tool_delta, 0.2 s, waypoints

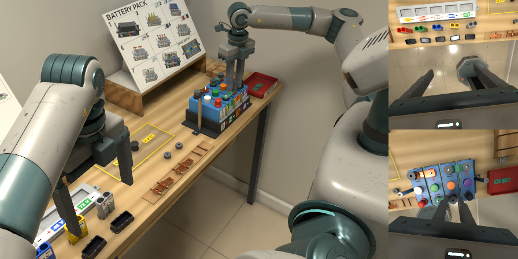R 147 670 1113, 0 100 0, 80 0 60, 31. L -169 511 432, 0 100 0, 53 0 85, 128. Base. Camera 803, 0 62 79, 100 0 0

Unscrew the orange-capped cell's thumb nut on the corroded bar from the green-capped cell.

R500500500500500571500 L500500500 B500500500
